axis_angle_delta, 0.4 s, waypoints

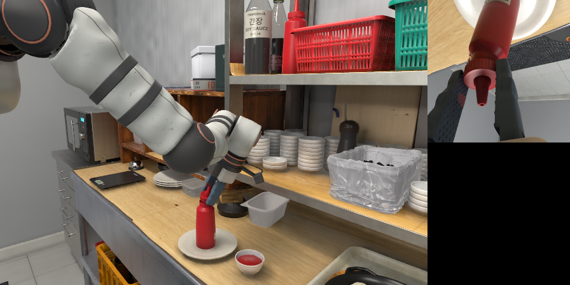R 373 -351 154, 13 43 -89, -88 -36 -31, 38. Camera -379 -445 464, 97 11 -20, 11 -99 0

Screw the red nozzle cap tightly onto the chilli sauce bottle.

position: -0.1 0.0 -0.3; rotation: 0.75 -0.13 0.65 0.1; gripper: 3.0
